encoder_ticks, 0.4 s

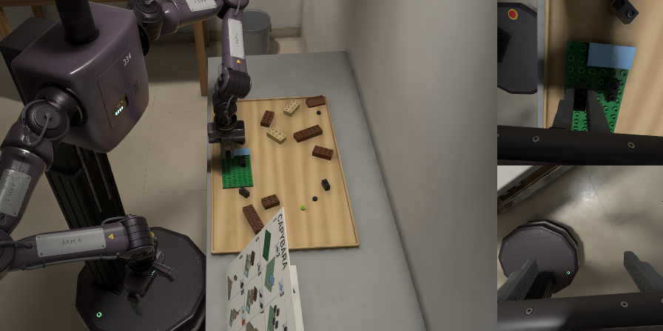R joints 52 77 -83 124 -69 -23 132, 306 -298 68, 0 0 -100, 0 -100 0, 110. L joints 68 63 -102 127 -69 -26 86, 294 225 64, 0 0 -100, 90 44 0, 15. Torso joints 780. Base. Camera 824 -846 1286, -27 63 -73, 93 37 -3
2644,2925,1104,3458,1265,1788,3550,110,2825,2770,884,3491,1260,1747,3024,15,780,0,0,2048

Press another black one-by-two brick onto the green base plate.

2643,2925,1104,3457,1265,1788,3550,110,2793,2756,871,3453,1303,1725,2989,0,780,0,0,2048
